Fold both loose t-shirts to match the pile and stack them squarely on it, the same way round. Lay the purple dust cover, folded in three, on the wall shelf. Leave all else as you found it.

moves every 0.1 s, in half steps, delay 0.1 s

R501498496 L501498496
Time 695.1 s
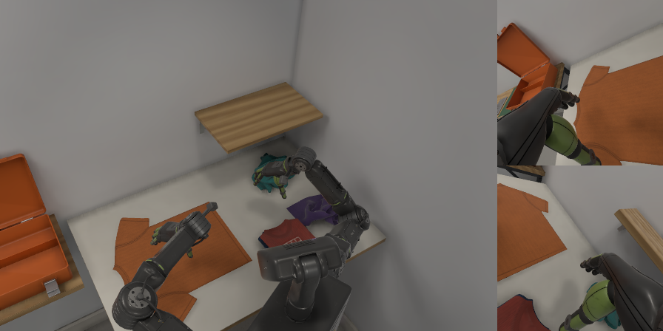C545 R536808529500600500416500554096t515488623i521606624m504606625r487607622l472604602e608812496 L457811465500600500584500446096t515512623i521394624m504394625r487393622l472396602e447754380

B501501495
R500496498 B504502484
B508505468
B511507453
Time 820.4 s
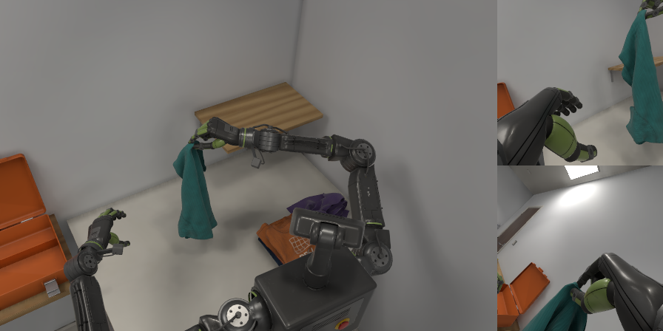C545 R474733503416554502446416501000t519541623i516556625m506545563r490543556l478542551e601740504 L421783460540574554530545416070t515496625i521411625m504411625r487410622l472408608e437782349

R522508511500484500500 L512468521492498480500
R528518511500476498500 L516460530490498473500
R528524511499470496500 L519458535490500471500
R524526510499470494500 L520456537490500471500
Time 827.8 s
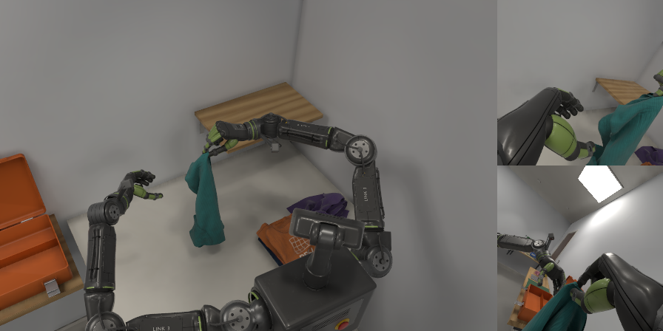C545 R482742506424558469447418478000t519540623i516556625m506545562r490543556l478542551e598732498 L445763487571553545548510413055t515489625i521419625m504419625r487419622l473417609e430772375

L564490542500496492500t500492500i500505500m500503500
L553492535t500498500i500502500m500501500
L539492526501498496500t500492499i500504500m500502500
L522494513t500502500i500497500m500499500
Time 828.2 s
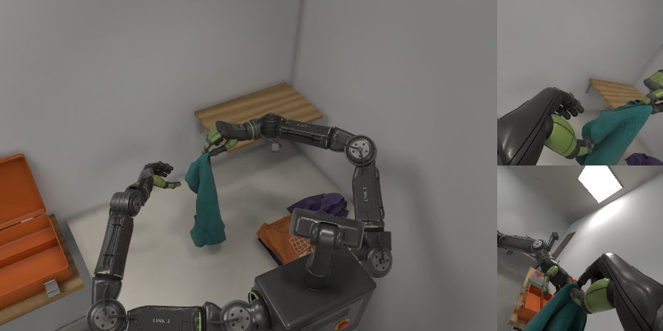C545 R483742506424558469447418478000t519540623i516556625m506545562r490543556l478542551e598732498 L456761495573550547550508414048t515484625i521422625m504421625r487419622l473417609e429770381

hold
Li500497500
hold
hold
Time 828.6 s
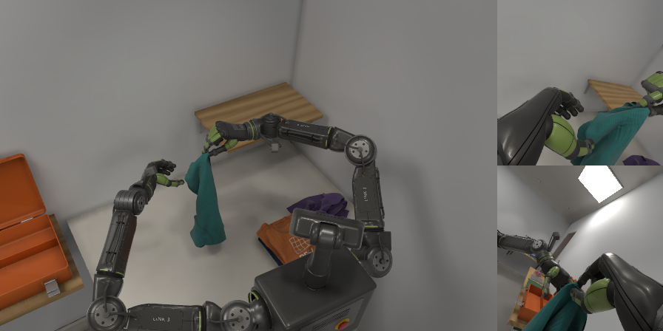C545 R482742505424558469447418478000t519540623i516556625m506545562r490543556l478542551e598732498 L457761496573550547550508414051t515486625i521420625m504420625r487419622l473417609e429769382

hold
hold
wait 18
Lt500501500i500499500m500499500r500499500l500499500
L499494506500506502500t500503500i500498500m500498500r500498500l500498500
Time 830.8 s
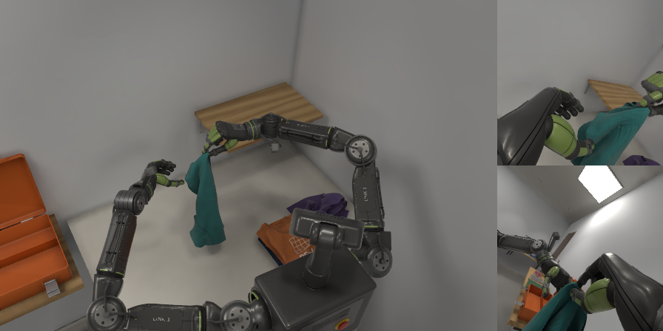C545 R482742506424558469447418478000t519540623i516556625m506545562r490543556l478542551e598732498 L457761496573550547550508414052t515486625i521420625m504420625r487419622l472417609e429769382

L495488513500514502500
L494486519500522502500t500502500
L495484523499528504500e502492554
L497484524499532504500e504492561
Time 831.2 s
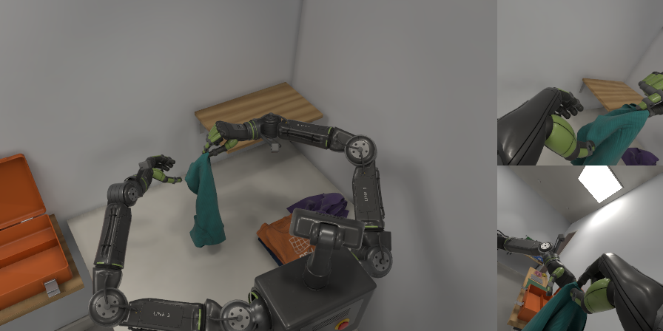C545 R482742506425558469447418478000t519540623i516556625m506545562r490543556l478542551e598732498 L455759499578551535536508407056t515489625i521418625m504418625r487418622l472415609e429769390

L499484522501532504500e507494565
L500488518501532504500e512496564
L502488517501532504500
L507490516501530504500
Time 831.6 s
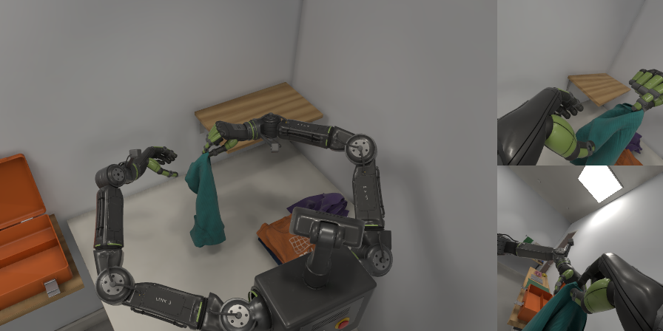C545 R482743506424558469447418478000t519540623i516556625m506545562r490543556l478542551e598732498 L455756503583554515512509401056t515489625i521418625m504418625r487417622l472415609e432767405

L509494514499530504500
L509494512499532504500
L511494513501532504500
L511498513501530504500
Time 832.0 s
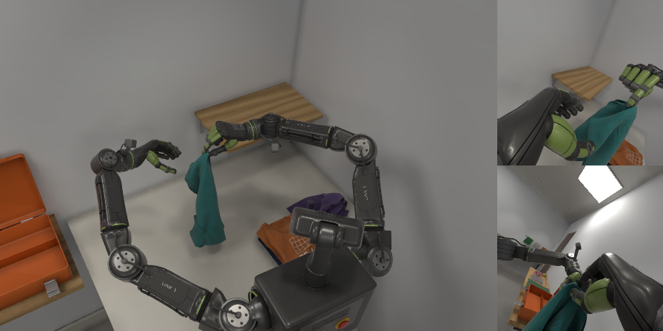C545 R482742506424558469447418478000t519540623i516556625m506545562r490543556l478542551e598732498 L456756505583556496488510401056t515489625i521418625m504418625r487417622l472415609e438764421

L514498511499528504500
L517498506500522502500
L520502503500514502500
L521506499
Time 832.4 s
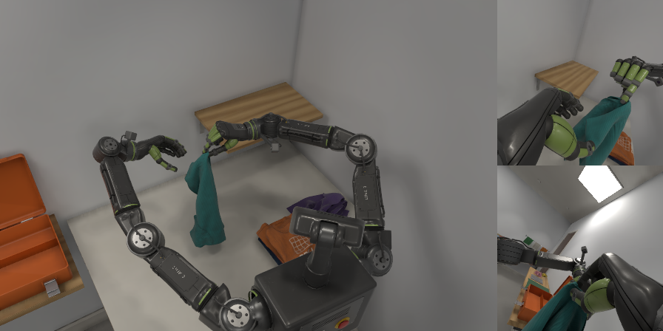C545 R483743506424558469447418478000t519540623i516556625m506545562r490543556l478542551e598732498 L459756507580557482472509404056t515489625i521418625m504418625r487417622l472415609e446761433

L524512493
L529516490
L531520491
L528516492
